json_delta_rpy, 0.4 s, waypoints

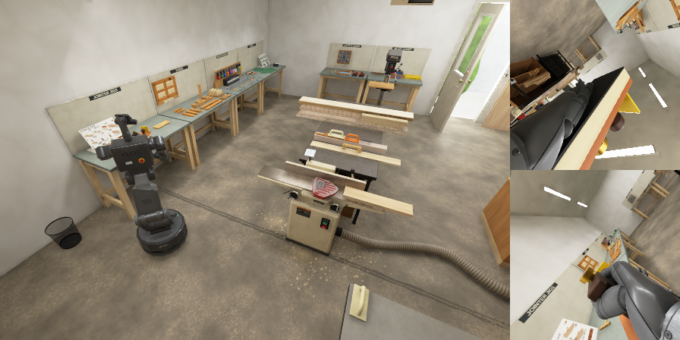R 495 32 1162, 88 44 15, 44 -90 7, 0, tips 17 48 116, 21 53 124, 5 36 119, -11 42 119, -27 55 108. L 581 -48 1098, 19 -42 89, -36 81 46, 28, tips 50 -106 74, 26 -143 97, 4 -153 102, -18 -145 98, -40 -122 85. Base. Camera -2000 -389 2289, 75 -28 -59, -36 -93 -1

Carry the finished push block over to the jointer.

{"right": {"position": {"x": 0.4, "y": 0.0, "z": 1.0}, "rotation": {"roll": -0.2, "pitch": 0.5, "yaw": 0.3}, "thumb": {"thumb_x": 5.6, "thumb_y": 30.2, "thumb_z": -19.2}, "index": {"index_x": -2.7, "index_y": -28.2, "index_z": -15.3}, "middle": {"middle_x": 0.0, "middle_y": -2.2, "middle_z": -1.3}, "ring": {"ring_x": 0.1, "ring_y": -0.4, "ring_z": -0.2}, "little": {"little_x": 0.4, "little_y": -1.1, "little_z": 0.0}}, "left": {"position": {"x": -0.4, "y": -1.5, "z": 3.2}, "rotation": {"roll": 0.5, "pitch": 0.0, "yaw": 0.1}, "thumb": {"thumb_x": -0.1, "thumb_y": 0.1, "thumb_z": 1.0}, "index": {"index_x": 0.0, "index_y": -0.2, "index_z": -0.1}, "middle": {"middle_x": -0.1, "middle_y": 0.0, "middle_z": 0.0}, "ring": {"ring_x": 0.1, "ring_y": 0.0, "ring_z": 0.1}, "little": {"little_x": 0.1, "little_y": 0.5, "little_z": 0.2}}, "base": {"forward": -2.5, "left": -9.9, "turn_left": -0.4}}
